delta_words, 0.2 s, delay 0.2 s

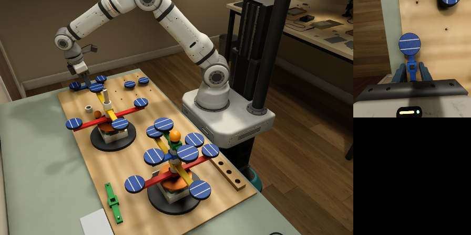R -392 632 1028, 18 98 11, 50 0 -87, 38. Camera 1508, 0 63 78, 100 0 0

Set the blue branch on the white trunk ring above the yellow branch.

R right 0 tipaway 0 close 38
